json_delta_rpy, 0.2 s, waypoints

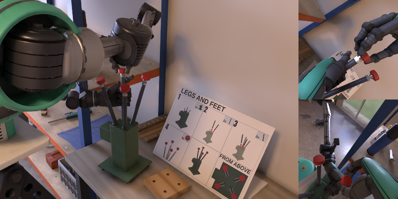R 513 84 389, -15 -14 -98, -15 98 -12, 25, tips 16 26 124, 23 67 124, 6 67 124, -10 40 65, -21 39 59. L 508 19 317, 23 -96 16, -96 -20 19, 0, tips 62 -98 78, 23 -43 56, 5 -44 53, -13 -43 52, -28 -41 58. Base. Camera -283 -741 897, 66 58 -48, 66 -75 1

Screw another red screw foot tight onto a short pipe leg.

{"right": {"position": {"x": -0.7, "y": 0.9, "z": 1.2}, "rotation": {"roll": -0.5, "pitch": -1.0, "yaw": -4.0}, "grip": 0.10, "thumb": {"thumb_x": 1.9, "thumb_y": 31.7, "thumb_z": -12.4}, "index": {"index_x": -2.0, "index_y": -13.3, "index_z": -3.4}, "middle": {"middle_x": -0.5, "middle_y": -13.0, "middle_z": -5.5}, "ring": {"ring_x": 0.0, "ring_y": 0.0, "ring_z": -2.4}, "little": {"little_x": 1.1, "little_y": 0.0, "little_z": -2.3}}, "left": {"position": {"x": -1.7, "y": -1.9, "z": -1.0}, "rotation": {"roll": 1.5, "pitch": 0.3, "yaw": 0.2}, "thumb": {"thumb_x": 2.4, "thumb_y": 3.4, "thumb_z": 2.0}, "index": {"index_x": 0.1, "index_y": -2.0, "index_z": 0.3}, "middle": {"middle_x": 0.0, "middle_y": -2.2, "middle_z": 0.3}, "ring": {"ring_x": -0.2, "ring_y": -1.3, "ring_z": -2.2}, "little": {"little_x": 0.0, "little_y": -0.3, "little_z": -1.1}}}
